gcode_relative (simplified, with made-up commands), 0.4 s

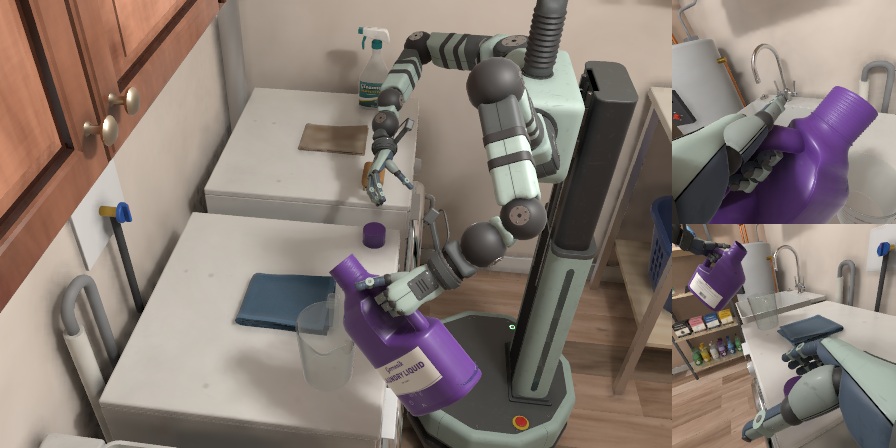R 341 74 120, -60 60 -52, 70 71 2, 79, tips 13 -7 104, 18 84 105, 3 85 105, -11 85 102. L 341 601 279, 53 -26 -81, -56 -82 -10, 0, tips 56 -80 66, 18 -29 55, 5 -27 49, -10 -26 46. Camera 307 1347 1068, 11 -76 -64, -99 -14 0

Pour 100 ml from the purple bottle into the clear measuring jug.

T1 G91 G1 X0.0 Y0.0 Z0.0 A0.0 B0.0 C0.0 S78.4
T2 G91 G1 X-0.2 Y0.2 Z-3.0 A0.3 B0.6 C0.1 S0.0
